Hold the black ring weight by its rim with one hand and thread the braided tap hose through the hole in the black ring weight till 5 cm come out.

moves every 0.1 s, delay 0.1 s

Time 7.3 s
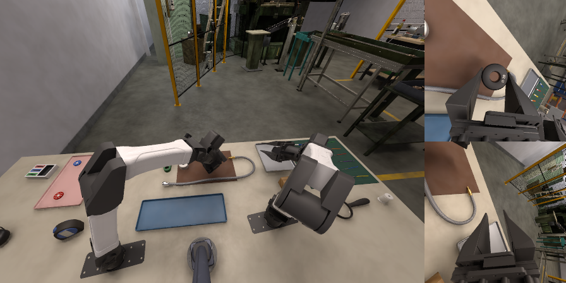C546 R556624364444547568495416554032 L502635368538577551562438548049

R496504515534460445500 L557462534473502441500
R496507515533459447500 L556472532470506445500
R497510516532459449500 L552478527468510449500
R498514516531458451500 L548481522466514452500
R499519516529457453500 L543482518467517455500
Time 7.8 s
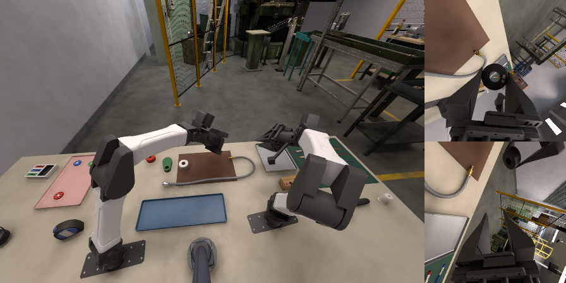C546 R552623369442553562434425503032 L514631380575559529523435572049

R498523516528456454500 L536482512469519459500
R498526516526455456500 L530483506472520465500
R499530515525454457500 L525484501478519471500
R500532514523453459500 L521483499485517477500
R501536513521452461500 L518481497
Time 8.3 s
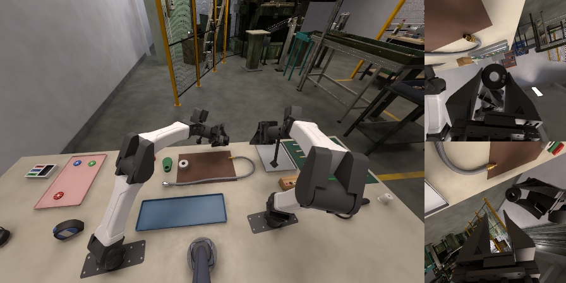C546 R549631374441563550421466449032 L522636386594535502513460591049

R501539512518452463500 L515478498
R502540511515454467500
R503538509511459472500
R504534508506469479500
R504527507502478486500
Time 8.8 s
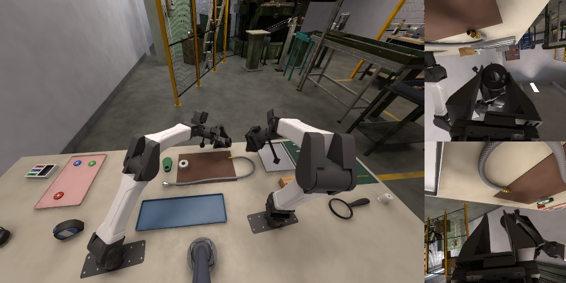C546 R547644376443575533447498415032 L524637384596528494516467593049

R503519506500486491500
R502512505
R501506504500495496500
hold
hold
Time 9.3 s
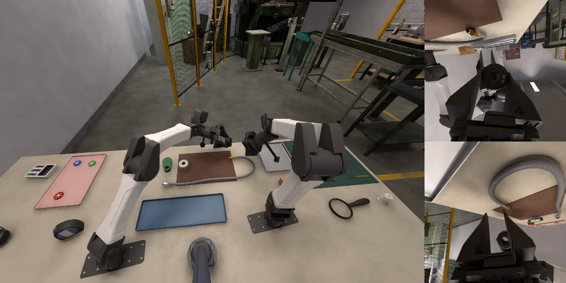C546 R548652376447581524462503407032 L524637384596528493516467593049

R497507510501496497500
R495515514501495497500
R493525509499495496500
R494532503497495496500
R497529501498496496500
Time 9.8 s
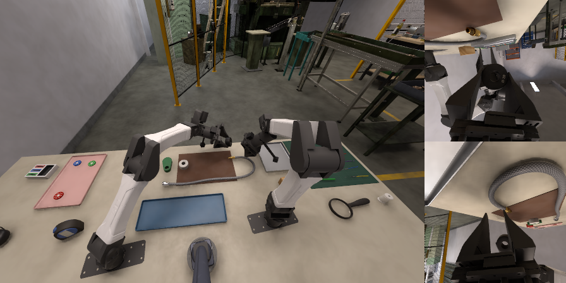C546 R547656377447583520465500406032 L524637384596527493516467593049

R499527500498497496500
R500525498497497496500
R500521499
R500517500
R500513501
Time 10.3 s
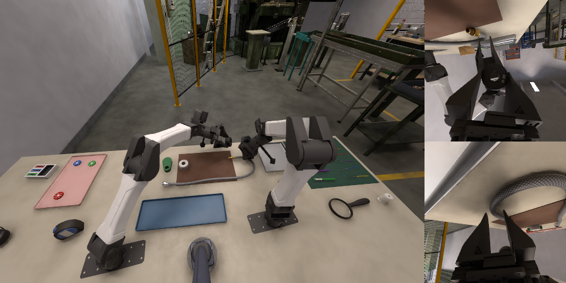C546 R546662377449584517467499406032 L524637384596527493516467593049

hold
hold
R499512498499499500492
R498514496498500502468
hold
R498514495
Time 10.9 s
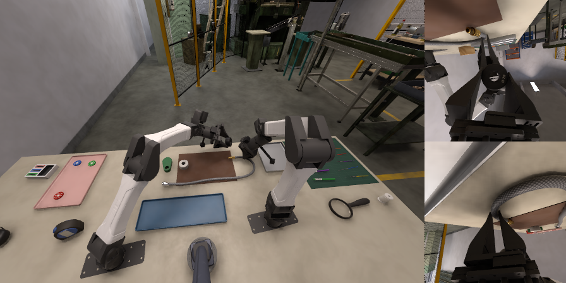C546 R546663377449584516467498406010 L524637384596527493516467593049

R498514495498500502500
R498512495
R502499492500502504500
R508483489503503507500
R514469488505506510500 L510483504507503495500
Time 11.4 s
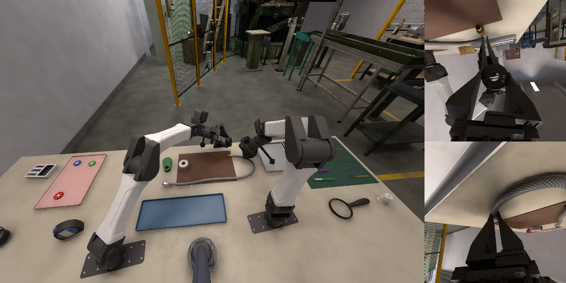C546 R546663377448584517466498406010 L524637384596527493516467593049

R521455487508509512500 L512488503507502498500
R523446488510510513500 L515491502507503499500
R520444487511510514500 L517493502506502500500
R517442488512508514500 L518496499506503500500
R514441492512507513500 L519498497505503501500
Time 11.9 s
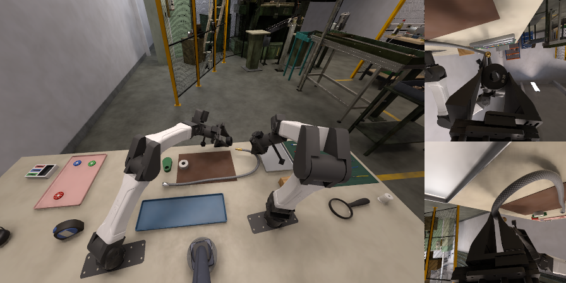C546 R556647375443574535452505412010 L527637384596529493517466593049

R509447495511505513500 L517498497
R504455498508503512500 L515496500
R499470501504500511500 L511493502
R495486500499499509500 L509490503
R495495500 L508488504506502497500
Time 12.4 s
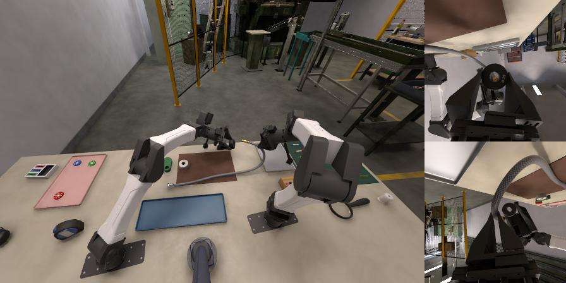C546 R559635374437565544446505416010 L530640382595531491519468593049

R496498501497498505500
hold
R499496503500499502500
hold
hold
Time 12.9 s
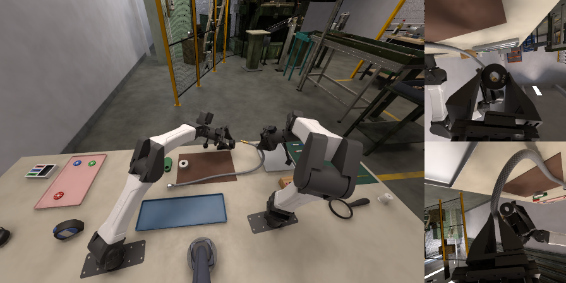C546 R558637373435564540447499415010 L530639382594532491519468593049

hold
R496500504503500500500 L508487504508501500500
R493508504503501499500 L508485504511501504500
R488514503 L508484504513501507500
R486519502503501499500 L508484503514501509500
R486516502 L507487502513501509500
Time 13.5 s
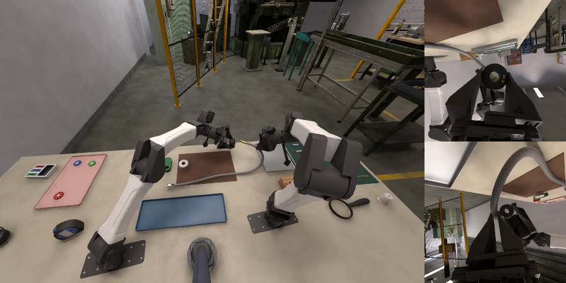C546 R556639373435564540447500415010 L530638382593536494520465591049

R491510505 L504493501511500509500
R494504507
L501500503506500505500
hold
hold
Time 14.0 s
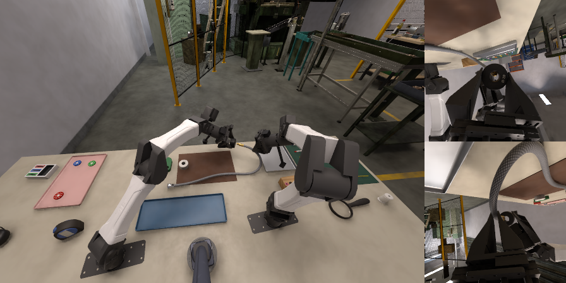C546 R553642374435564542447502415010 L530638382589546497523462589049

L506490505
hold
hold
hold
R497500498
hold
